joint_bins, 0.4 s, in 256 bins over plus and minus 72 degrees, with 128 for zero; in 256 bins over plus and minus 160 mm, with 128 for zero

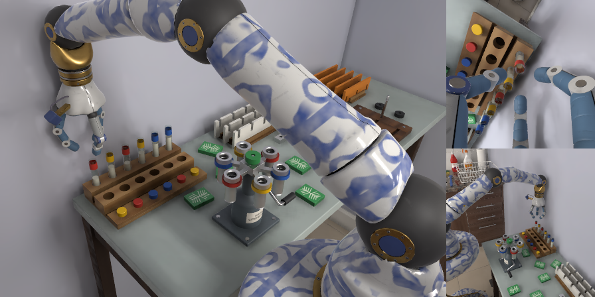R joints -9 55 0 55 0 70 10, 665 94 151, 0 -1 -100, 100 -2 0, 40, tips 0 -28 146, 25 14 146, -24 14 147. Torso joints 534. Base. Camera -12 408 653, 55 -60 -58, -71 -70 5

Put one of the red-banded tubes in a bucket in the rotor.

128 128 128 129 128 127 128 69 128 130 128 126 128 128 130 127 128 128 128 128 128
